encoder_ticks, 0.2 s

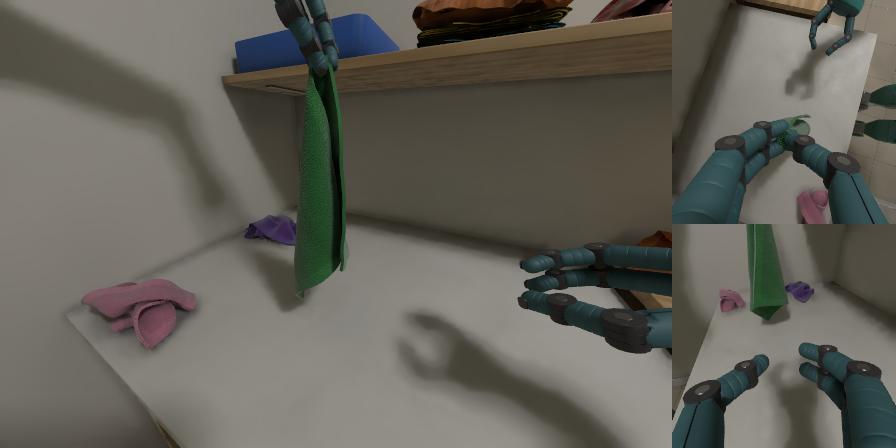R joints 27 43 -22 113 89 -53 48, 432 -64 928, 24 88 -42, 97 -26 1, 30, tips 0 -24 146, 12 23 147, -12 23 147. L joints 98 79 -65 104 115 -79 60, 466 194 1139, 16 -37 -91, -98 -20 -9, 0, tips 0 7 146, 12 -3 147, -12 -5 147. Torso joints 482. Base. Head 26 24. Camera 191 40 1071, 82 40 -41, 43 -90 0
2352,2541,1798,3334,3055,1443,2593,30,0,-24,146,12,23,147,-12,23,147,3164,2942,1306,3226,3357,1154,2730,0,0,7,146,12,-3,147,-12,-5,147,482,0,0,2048,2341,2322

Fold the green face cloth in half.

2352,2541,1798,3334,3055,1443,2593,30,0,-24,146,12,23,147,-12,23,147,3164,2942,1306,3226,3357,1153,2730,0,0,-5,141,12,6,143,-12,5,143,482,0,0,2048,2341,2322
